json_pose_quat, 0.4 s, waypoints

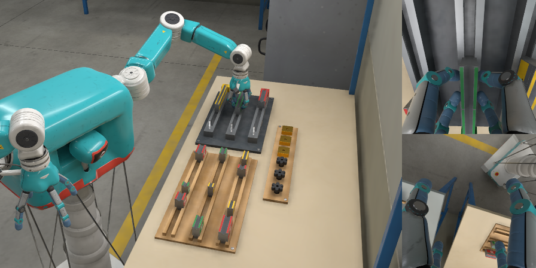R 375 -294 1145, 0 -1 -100, 0 100 -1, 126, tips 0 -73 123, 72 0 123, 0 72 123, -72 0 123. L 227 670 926, 1 1 -100, -33 -94 -1, 35, tips 0 24 122, 24 0 123, 0 -24 123, -24 0 123. Base. Camera 1140 -657 1871, -53 63 -56, 77 64 0
{"right": {"position": [0.375, -0.294, 1.145], "rotation": [0.000, 0.000, 1.000, -0.003], "gripper": 0.126, "thumb": [0.000, -0.073, 0.123], "index": [0.072, 0.000, 0.123], "middle": [0.000, 0.072, 0.123], "ring": [-0.072, 0.000, 0.123]}, "left": {"position": [0.227, 0.670, 0.926], "rotation": [0.006, -0.986, 0.166, -0.005], "gripper": 0.035, "thumb": [0.000, 0.024, 0.122], "index": [0.024, 0.000, 0.123], "middle": [0.000, -0.024, 0.123], "ring": [-0.024, 0.000, 0.123]}, "base": [0.000, 0.000, 0.000]}

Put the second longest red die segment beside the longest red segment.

{"right": {"rotation": [-0.001, 0.000, 1.000, 0.000]}, "left": {"position": [0.231, 0.663, 0.951], "gripper": 0.067, "thumb": [0.000, 0.040, 0.123], "index": [0.041, 0.000, 0.123], "middle": [0.000, -0.041, 0.123], "ring": [-0.040, 0.000, 0.123]}, "base": [0.000, 0.000, -0.001]}
